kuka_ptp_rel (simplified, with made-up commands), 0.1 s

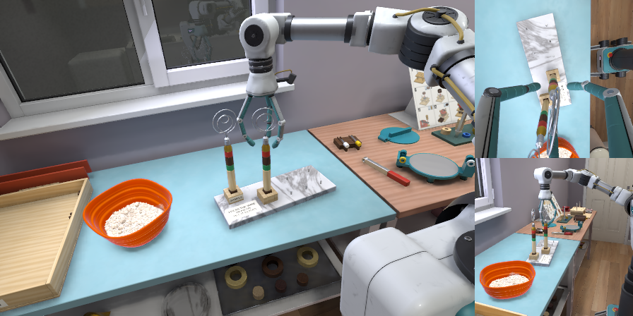R joints 122 18 -105 70 -66 93 87, 605 -6 244, -2 -2 -100, -79 61 0, 60, tips 0 -37 199, 32 18 199, -31 18 199. Torso joints 257. Base. Camera -55 247 637, 82 -20 -53, -29 -95 -8

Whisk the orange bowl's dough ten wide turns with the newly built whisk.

PTP_REL {A1 0.43, A2 3.66, A3 0.74, A4 5.60, A5 -0.79, A6 -2.65, A7 2.10}
GRIP(60.8)
